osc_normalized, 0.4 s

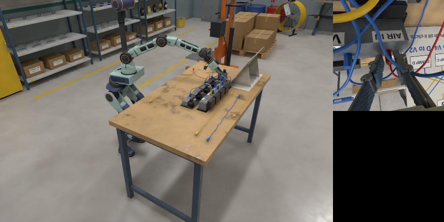R 875 155 100, 68 10 -73, -15 99 0, 23. Base. Camera 1184 -1739 944, -35 77 -53, 92 40 -2

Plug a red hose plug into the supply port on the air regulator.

[-0.033, -0.006, 0.031, -0.010, 0.042, 0.000, 0.58, 0.000, 0.000, 0.000]
